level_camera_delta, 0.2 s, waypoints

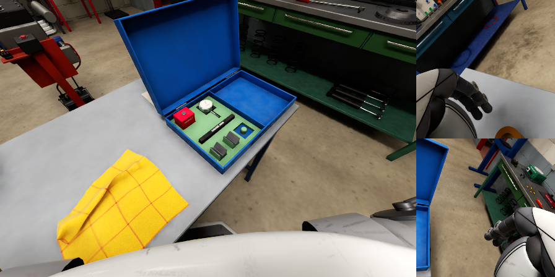R 426 54 403, 0 100 0, -14 0 99, 104, tips 9 -10 133, 25 112 135, 7 113 135, -11 113 131. L -709 376 147, 0 100 0, 96 0 28, 58, tips 13 -14 134, 26 -87 136, 7 -88 136, -11 -44 71. Base. Head -8 54. Camera 1272, 0 81 59, 100 0 0

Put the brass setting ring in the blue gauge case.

R500500500500500500500t500500500 L500509501500500500501t500500500i500500500m500500500r500500500 B500500500 E499499
